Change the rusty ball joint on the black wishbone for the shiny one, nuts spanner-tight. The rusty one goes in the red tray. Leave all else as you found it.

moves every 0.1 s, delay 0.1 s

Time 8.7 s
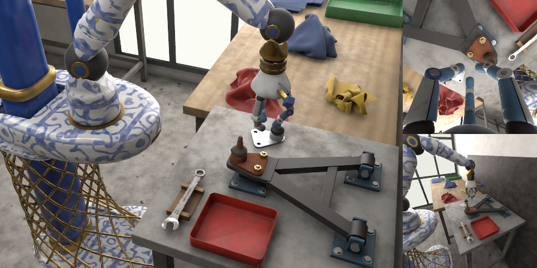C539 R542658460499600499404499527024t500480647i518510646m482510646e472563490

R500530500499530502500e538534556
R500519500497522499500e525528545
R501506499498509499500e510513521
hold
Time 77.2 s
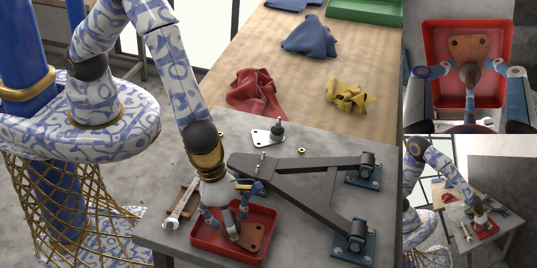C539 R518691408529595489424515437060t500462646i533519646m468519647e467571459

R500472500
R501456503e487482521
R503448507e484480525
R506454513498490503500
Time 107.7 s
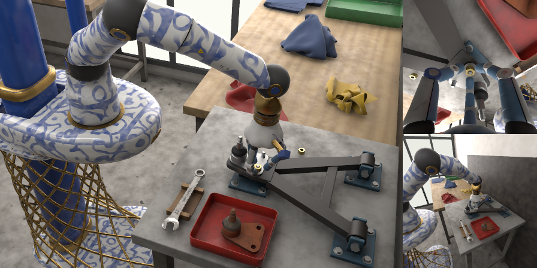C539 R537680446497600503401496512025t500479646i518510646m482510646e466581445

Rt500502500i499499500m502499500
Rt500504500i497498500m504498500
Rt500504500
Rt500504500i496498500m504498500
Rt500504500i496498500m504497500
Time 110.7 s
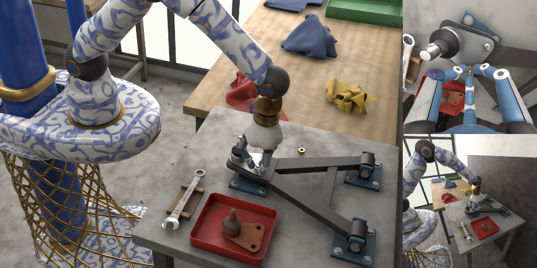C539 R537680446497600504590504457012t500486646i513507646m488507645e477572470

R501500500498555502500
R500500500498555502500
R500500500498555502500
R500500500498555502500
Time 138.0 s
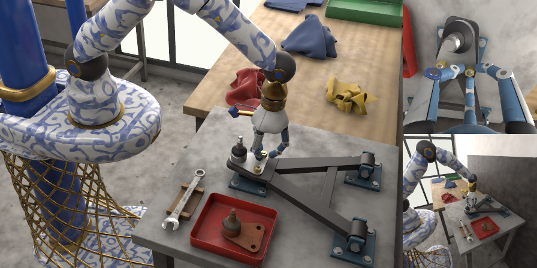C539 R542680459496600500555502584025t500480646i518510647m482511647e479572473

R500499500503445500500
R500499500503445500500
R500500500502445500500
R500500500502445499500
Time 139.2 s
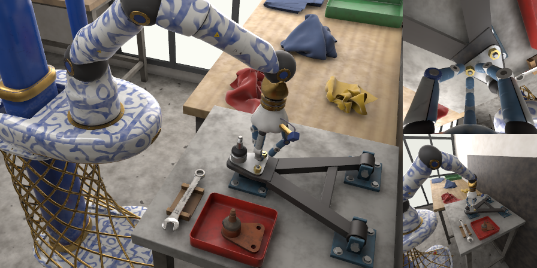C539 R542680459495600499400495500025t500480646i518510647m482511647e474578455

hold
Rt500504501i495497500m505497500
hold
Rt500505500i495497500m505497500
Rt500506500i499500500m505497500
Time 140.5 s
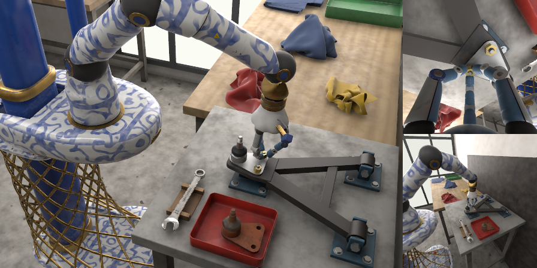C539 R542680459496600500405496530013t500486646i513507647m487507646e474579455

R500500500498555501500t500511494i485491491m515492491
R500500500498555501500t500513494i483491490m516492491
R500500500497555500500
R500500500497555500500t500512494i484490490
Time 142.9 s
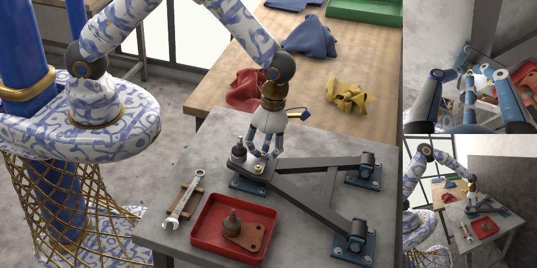C539 R542680459496600500452498412012t500486646i512507646m488507646e485574492

R500500499498555500500
R500500499497555500500
R500500500497555500500
R500500499497555500500
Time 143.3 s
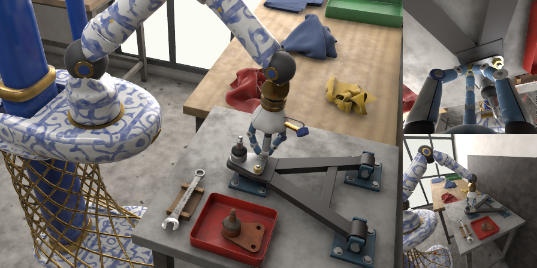C539 R542680459496600500403496475012t500486646i512507646m488508646e487576498

R500500499497555500500i485490491m515491491
R500501499497555500500e508512520
R500500499498545500500
R500500499499524500500e505508511
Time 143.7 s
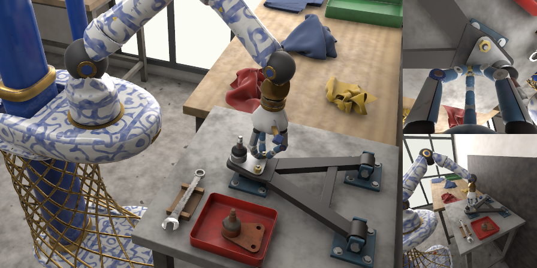C539 R542680459496600500415497552012t500486646i512507646m488507646e490579505

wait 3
Rt500507497i492494496m509495496
Rt500501500i499499500m501499500
Rt500499500i501500500m499500500
Rt500498500i501501500m499501500
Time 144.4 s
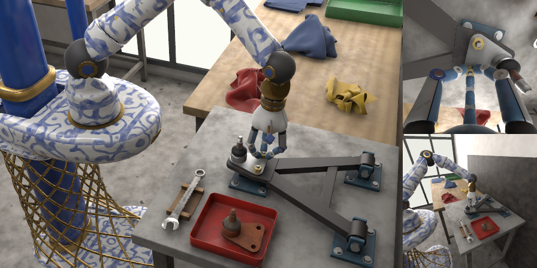C539 R542680459496600500422497562015t500485646i513508647m487509647e491581508

Rt500498499i502501499m499501499
Rt500497499i502501499m498501499
Rt500497500i503501500m498501499
Ri502501500
R500500501501490501500e501502503
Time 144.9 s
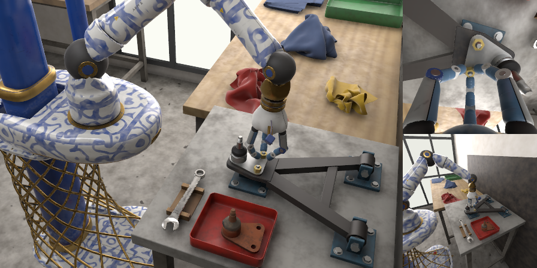C539 R542680459496600500422497562020t500482646i515509646m485510646e491581508

R500500501501468501500t500499500i501501500m499500500e500500500
R500500500502451500500t500498501m499500501
R499500499503446500500
R499499500503445500500
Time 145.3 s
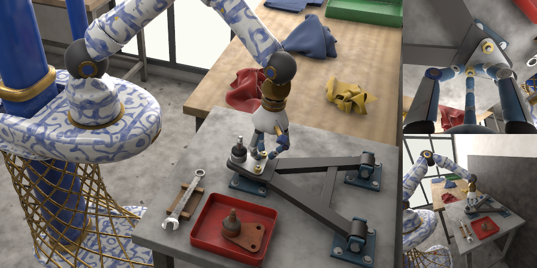C539 R542681459495600500403496526023t500481646i517510646m483510646e491581507

R501499501502445500500i501500500m499500500
R500499500502445500500
R500500499503445500500
R500500500503445500500
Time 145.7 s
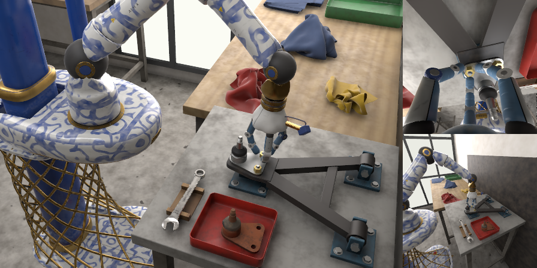C539 R542680459495600499415496447025t500479647i518510646m482510647e488577500

R500499500503445500500
R499500500503445500500
R500500500503445500500
R500499500503445500500
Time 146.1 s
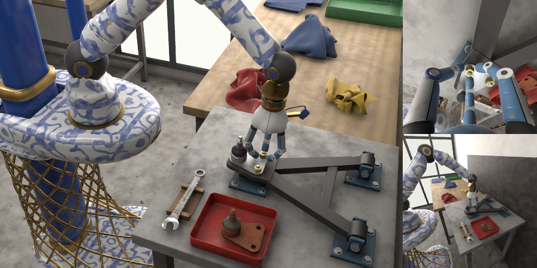C539 R542680459495600500481499402025t500479647i518510646m482510646e486574494

R500499500502445500500
R500500500502445500500
R500500500503445500500
R500500500503445500500
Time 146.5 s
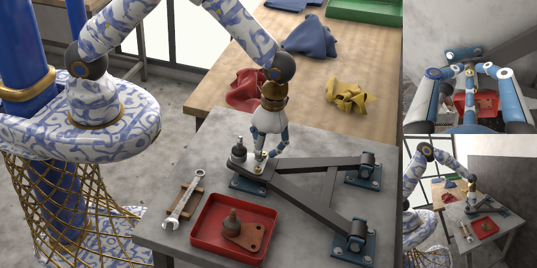C539 R542680459496600499558502419025t500479647i518510646m482510646e484573487

R500500500503445500500
R500500500503445500500
R500499500502445500500
R500499500502446500500
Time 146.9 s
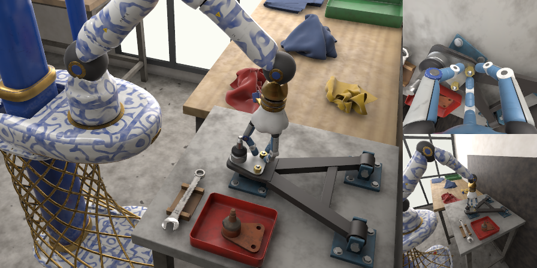C539 R542681459496600500599504487025t500479647i518510646m482510646e481572481

R500500500503445500500
R500500500503445500500
R499500500502445500500
R499500501502445500500
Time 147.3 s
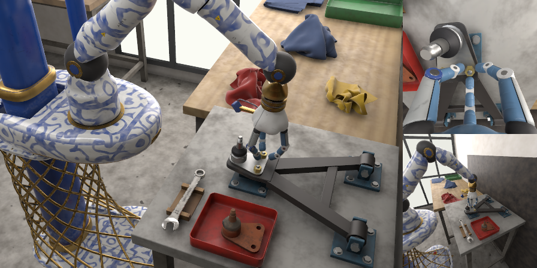C539 R542680459496600500577503563025t500480647i518510646m482510646e480573475

R500500500503445500500
R500500500503445500500
R500499500502445500500
R500499500502445499500
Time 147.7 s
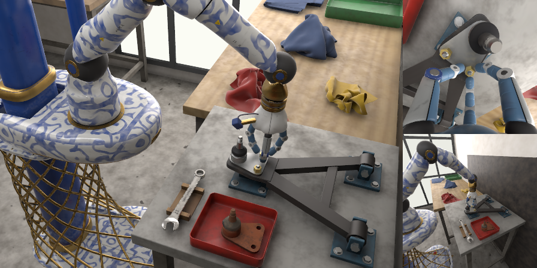C539 R542681459495600500507500600025t500480647i518510646m482510646e478574469

R500500500503445499500
R500500500503446500500
R500500500502445500500
R500500500502445499500
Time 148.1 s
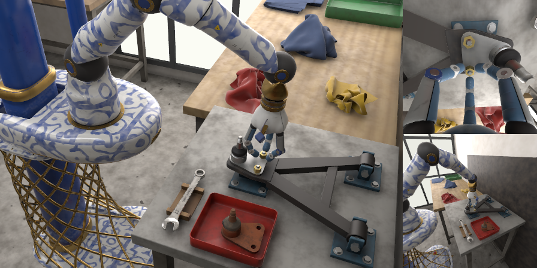C539 R542680459495600500432497573025t500480647i517510646m482510646e476576462

R499500500503445499500
R499500500502455500500e495509481
R500500500501477500500
hold
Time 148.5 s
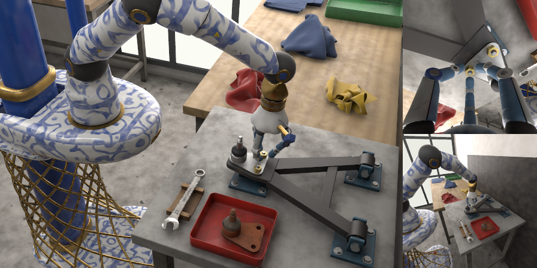C539 R542681459495600500400495506025t500480647i518510646m482510646e474579455

hold
R500499500500500500500
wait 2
Rt500506500i497498501m504498500
hold
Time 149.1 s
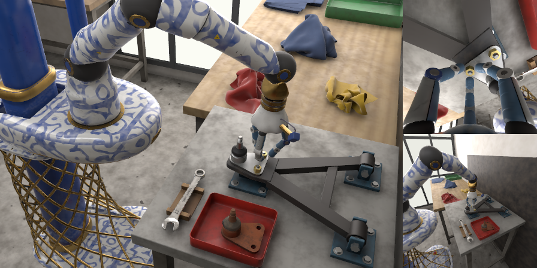C539 R542680459495600500400495500025t500480647i518510646m482510646e474579454

Rt500506500i496498500m504498500
Rt500501500i495497500m504498500
Ri497499500m505497500
Rt500506497i494497497m506497497
Rt500512494i488493492m511494493
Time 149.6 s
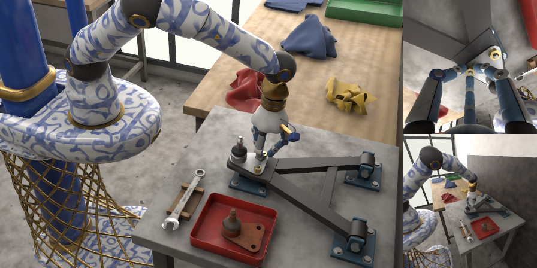C539 R542680459495600500400495500017t500484648i515508648m486508648e474579454

Rm511494493
R500500500500510500500t500511495
R500500501499530500500
R500500501498546500500i488494494m511493494
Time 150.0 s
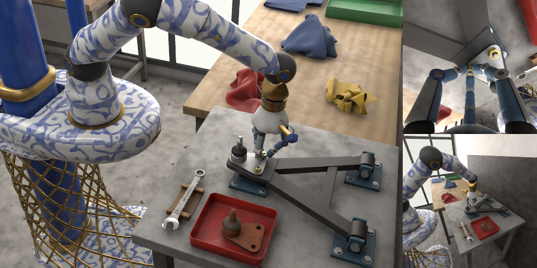C539 R542681459495600500401495512013t500486646i514507646m488508646e474579454

R499499500497552500500t500511495i485494493m511491493
R499499500497553501500t500512494i483494491m512489492
R499500500498554501500
R500500500498553500500t500513494i483495491
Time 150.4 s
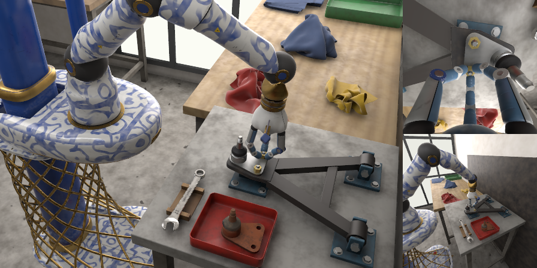C539 R542681459495600500437497577012t500487646i514505646m489508646e475576460

R500499501498553500500
R500499501498553501500
R500500501498553501500
R500500501497553500500
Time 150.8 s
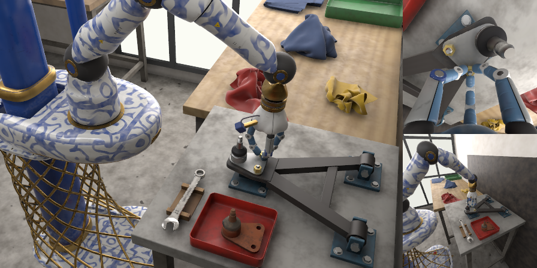C539 R542681459495600500510500600012t500487647i514506646m489508646e477574466

R500500501497553500500
R500500501498553500500
R500500500498553501500t500513493i483495492m512489492
R500500500498553501500
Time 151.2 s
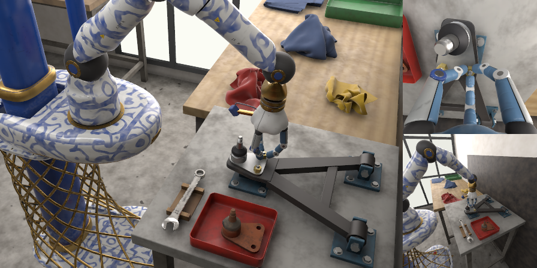C539 R542681459496600500578503563012t500486647i513506646m488507646e479573473

R500500500498553500500
R500500500498553500500
R500500500497553500500
R500500500497553500500
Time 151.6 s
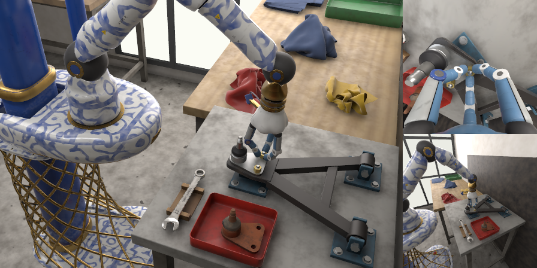C539 R542681459496600500599504490012t500486646i513506646m488507646e481572478

R500500500498552500500
R500500500498553500500
R500500500497553500500
R500500500497553500500
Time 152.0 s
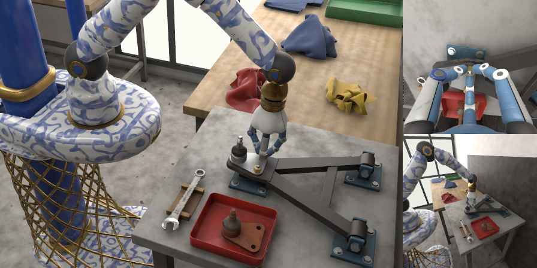C539 R542681459496600500563503422012t500487646i512507646m488507646e482572484

R500500499498553500500
R500500499498553500500
R500500499498553500500
R500500500497553500500
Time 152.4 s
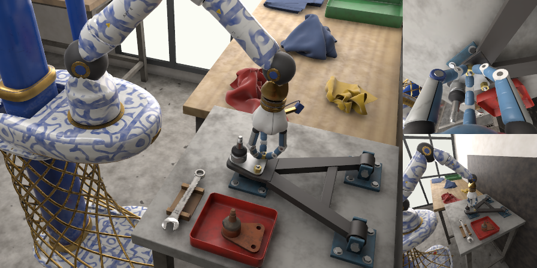C539 R542681459496600500490500401012t500486646i512507646m487507646e484573490

R500500500497553501500
R500500500498543500500
R500500499499522500500
Ri485494492m513488491
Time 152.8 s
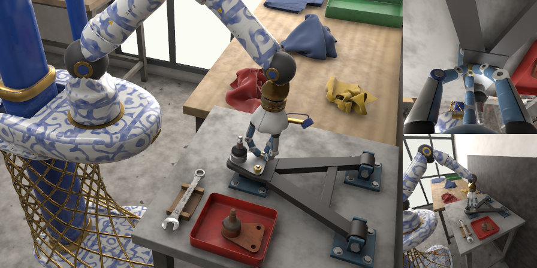C539 R542681459496600500430497429012t500487646i512507646m487507646e487575495

hold
R499499500500500500500
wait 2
R499500499499523500500
R499500499498546500500
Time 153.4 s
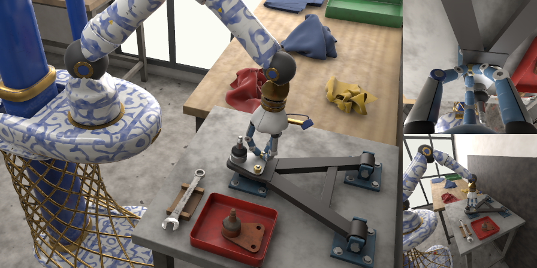C539 R542681459496600500429497430012t500487646i512507646m487506646e487575496

R500500500497555500500
R500500500497552500500
R500500499498533500500i484498492
hold
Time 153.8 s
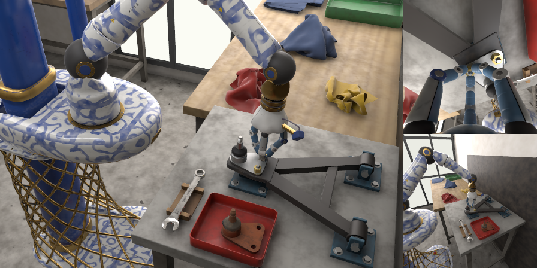C539 R542681459496600500400496494012t500487646i514504646m489509646e489577502

R499499499500502500500i482500492m510484491
hold
Rt500510495i488497494m509491493
Rt500503498i495500498m503496498
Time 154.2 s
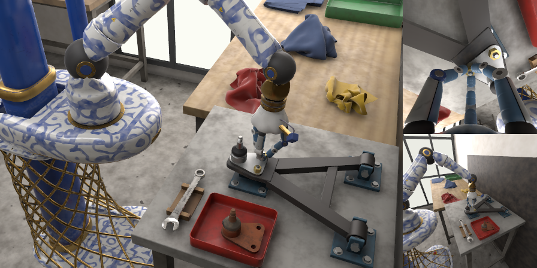C539 R542681459496600500400496505013t500486646i514503646m490510645e489578502

Rt500499500i500501500m499500500
Rt500499500i501501500m498500500
Rt500499500i501502500m498501500
Rt500499500i502502500m498501500
Rt500497499i503502500m497502500
R500500500t500497499m498501500
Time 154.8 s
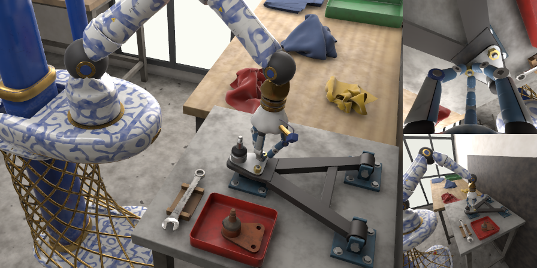C539 R542680459496600500400496505017t500483647i516505646m487511646e489578502

hold
Ri501502500m499499500
R500497500i500503500m498499500
R500484500t500499501m498499501
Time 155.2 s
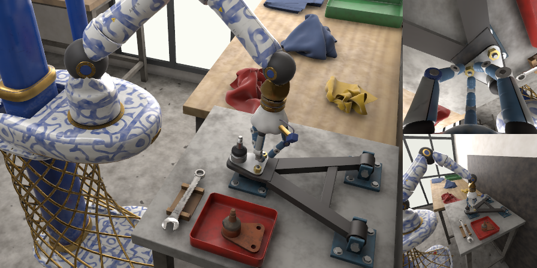C539 R542681459496600500400496505022t500480646i518506646m485512646e489578502

R500473500i500503501m498499501
R499479500
R500492500
hold
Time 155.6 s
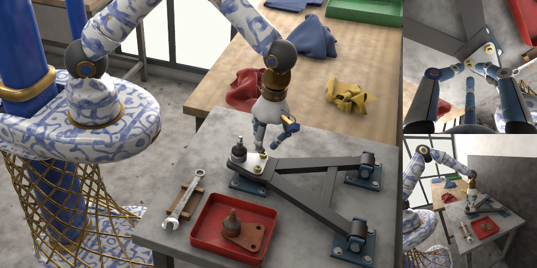C539 R542673459496600500400496504025t500479647i518510647m483511647e486575503

hold
R499482498498503496500t500498500i501501500m498501500
R494466493496507492500t500492500i506504500m493504500
R474467485496508490500t500491500i508505500m492504500
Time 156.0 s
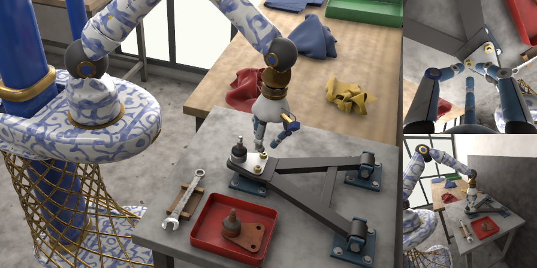C539 R542670459498600499400498506026t500479647i518510647m482511647e484573503

R456480477496508490500
R446489473496508490500
R445495473497509491500
R447508473500509497500
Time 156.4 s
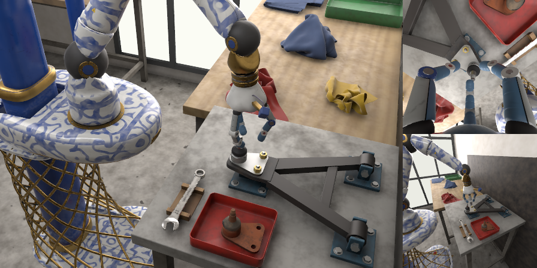C539 R527660450513599492403514518043t500470647i526515647m475514647e465559502

R450521473503509504500
R455530474505509508500
R457535475505508508500
R461534478505507508500
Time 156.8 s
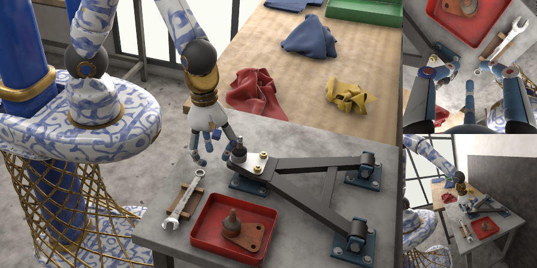C539 R505667439511599494406513531044t500470647i526515647m475515647e460557496

R467529481504506507500
R480517489502504504500
hold
R499500500
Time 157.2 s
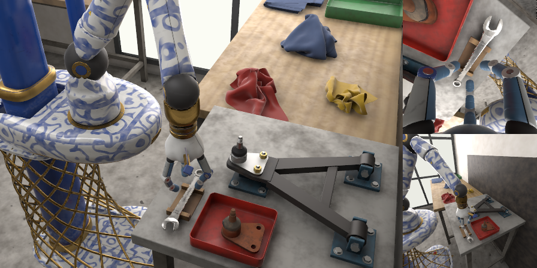C539 R492679432502600499408502539044t500470647i526515647m475515647e469562488

hold
R501502500
R507510499500500501500
R513520497501500502500
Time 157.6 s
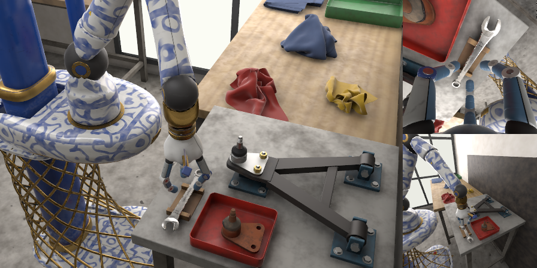C539 R492680432502600499408502540044t500470647i526515647m475515647e469562488

R511522496501500502500
R504518498
R500513500
R499510501
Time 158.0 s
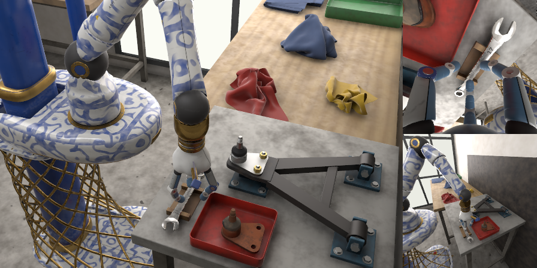C539 R495688431500600500408499540044t500470647i526515647m475515647e477568485

R500506500
hold
Rm499501500
hold
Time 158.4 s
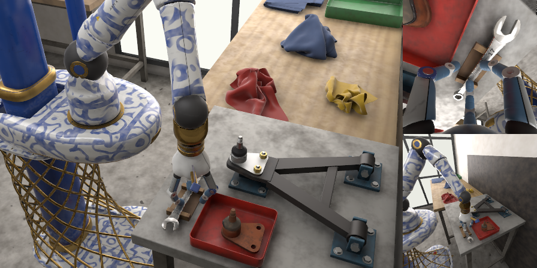C539 R495690431500600500408500540044t500470647i526515646m474514646e478569484

R500502500
R498500501499500499500
R495499501499500498500
R491499503m500501501
R489500504500500499500
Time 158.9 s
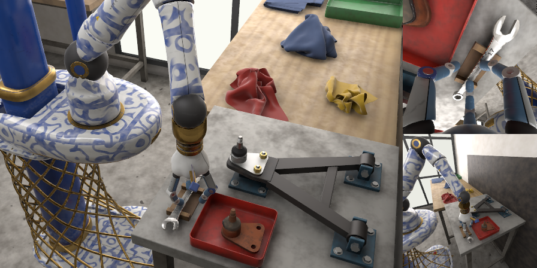C539 R494690431501600499408501540044t500470647i526515647m474515646e477568484

R491502504
R495504502
R498507501
R500508500
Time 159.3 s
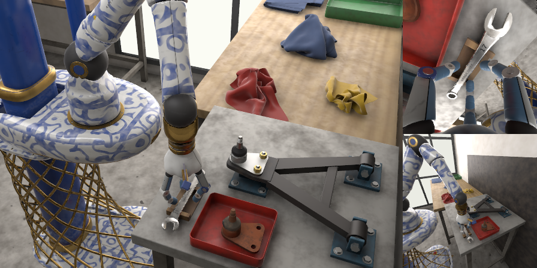C539 R491691432502600499408502540044t500470647i526515647m474516647e475567483

R500505500
hold
hold
hold
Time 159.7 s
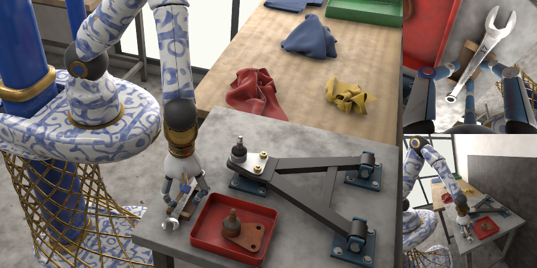C539 R491693432502600499408502540044t500470647i526515647m474516647e476568482

Rt500505502
Rt500507501
Rt500507501
Rt500510499
Rt500510498
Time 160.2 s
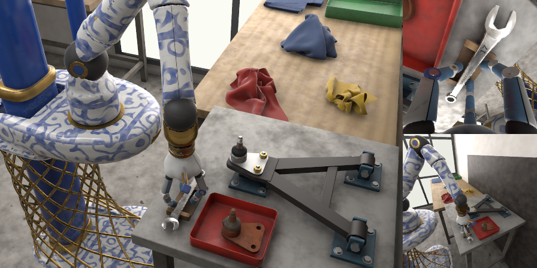C539 R491693432502600499408502540040t500477648i526515647m474516647e476568482

Rt500511498
Rt500511497
Rt500510498
Rt500511497
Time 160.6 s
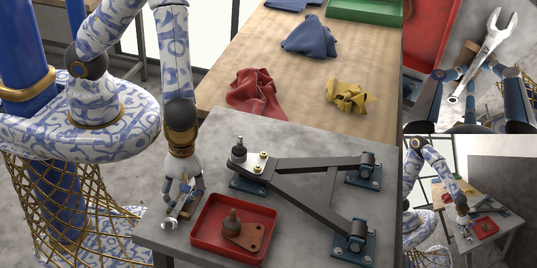C539 R491693432502600499408502540034t500487647i526517647m474517647e476568482

Rt500511496
Rt500511495i499497499m500496499
Ri499495499
R500498500500498500500t500509496
